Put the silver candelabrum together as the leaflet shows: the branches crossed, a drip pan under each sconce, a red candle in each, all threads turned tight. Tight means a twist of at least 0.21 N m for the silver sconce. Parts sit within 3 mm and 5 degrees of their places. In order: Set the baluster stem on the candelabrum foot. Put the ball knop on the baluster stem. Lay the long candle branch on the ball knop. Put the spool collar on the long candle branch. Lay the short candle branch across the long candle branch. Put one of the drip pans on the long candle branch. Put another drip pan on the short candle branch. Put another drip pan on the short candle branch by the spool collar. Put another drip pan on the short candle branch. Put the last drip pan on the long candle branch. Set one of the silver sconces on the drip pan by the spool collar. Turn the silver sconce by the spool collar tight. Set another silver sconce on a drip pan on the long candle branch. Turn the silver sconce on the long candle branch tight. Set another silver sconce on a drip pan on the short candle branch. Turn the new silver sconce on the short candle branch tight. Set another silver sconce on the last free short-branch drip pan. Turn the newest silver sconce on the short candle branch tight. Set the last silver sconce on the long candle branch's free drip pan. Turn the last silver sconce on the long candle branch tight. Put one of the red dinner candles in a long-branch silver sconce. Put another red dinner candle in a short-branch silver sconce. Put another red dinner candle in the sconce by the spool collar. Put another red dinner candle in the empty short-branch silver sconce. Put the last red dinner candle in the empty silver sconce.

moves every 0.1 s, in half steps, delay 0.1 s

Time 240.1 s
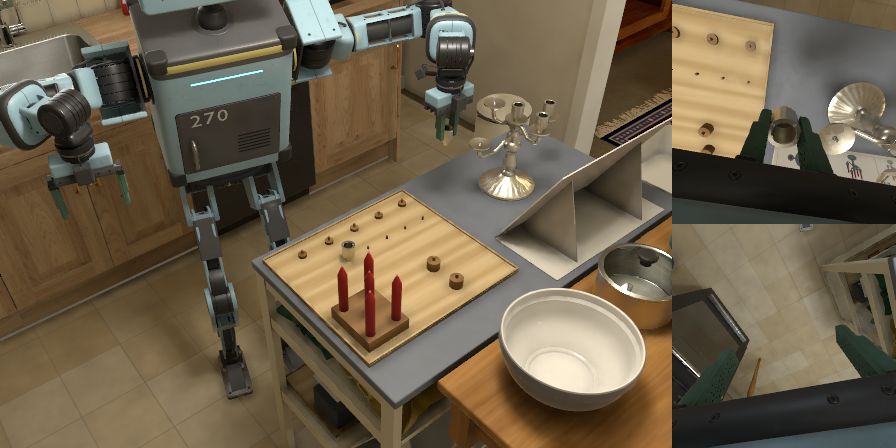C539 R372700512500600500593500538110e302660541 L560714600499600500581501558029e556670677

L572456566500470498500e478478539
L574456566502468500500e480480535
L574458566502468500500e484486527
L574464568500470500500e487490521
L574472568500470500500
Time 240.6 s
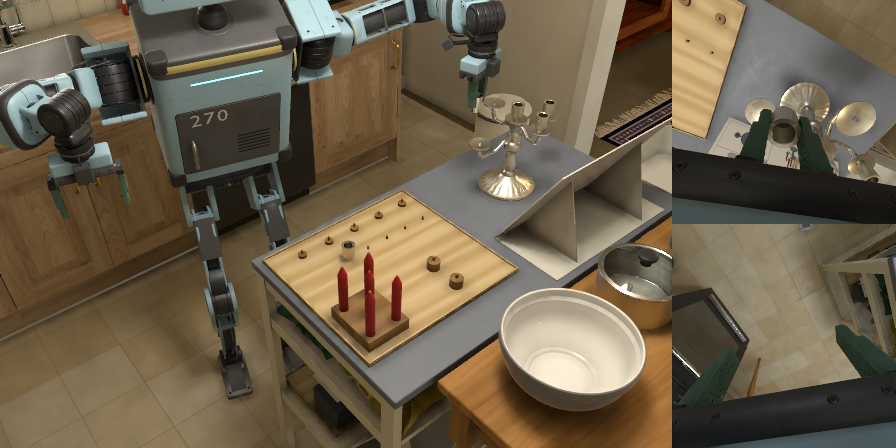C539 R372700512500600500593500538110e302660541 L580702618499600499561501579029e550664688

L568488562500472498500
L557508553502476498500
L538526534502482498500
L519536517500486500500
L506524506
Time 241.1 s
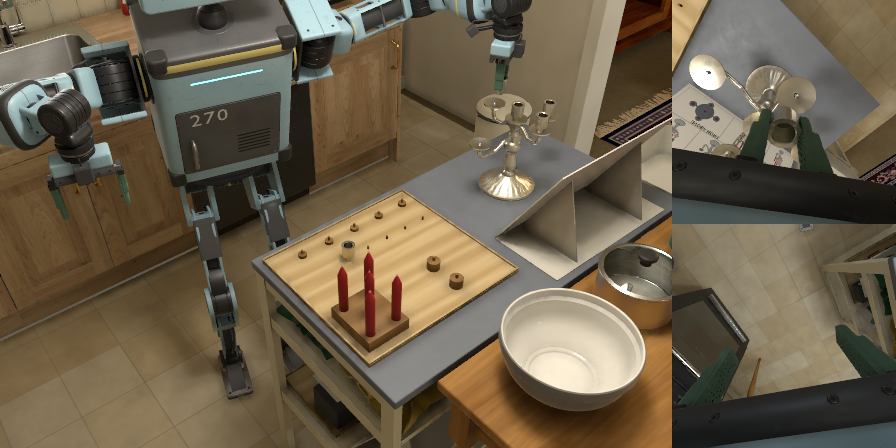C539 R372700512500600500593500538110e302660541 L596702633500600499540501592029e547662692

hold
hold
L498500500
L496504502
L494506506
L494506508
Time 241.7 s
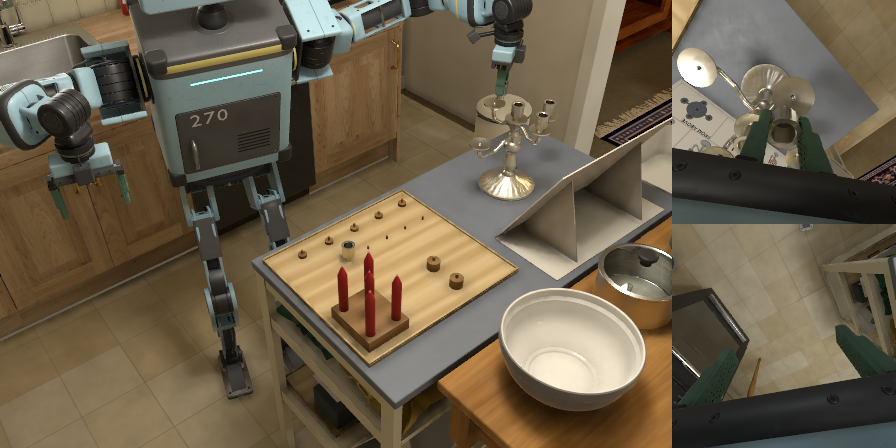C539 R372700512500600500593500538110e302660541 L596705634500600499538501592029e547661693

L494506508
L494506506
L494504506
L494504508
L494506508
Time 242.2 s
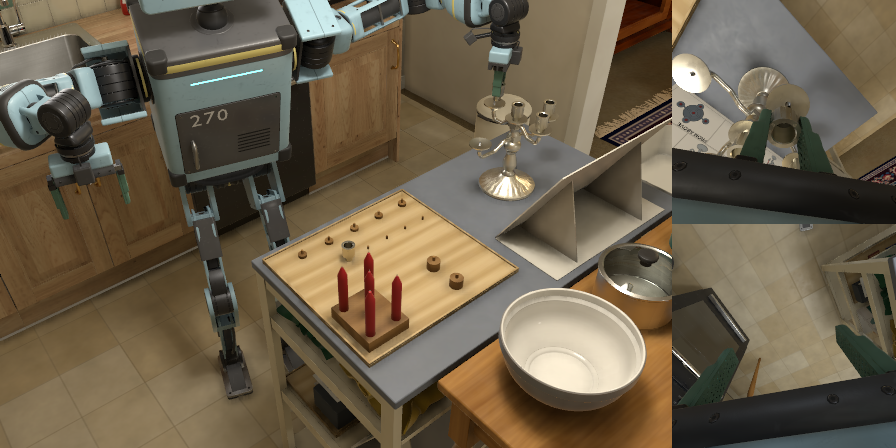C539 R372700512500600500593500538110e302660541 L595706636500600499538501592029e545661695

L494508506
L498510504
L500510500
L500510500
L498512500
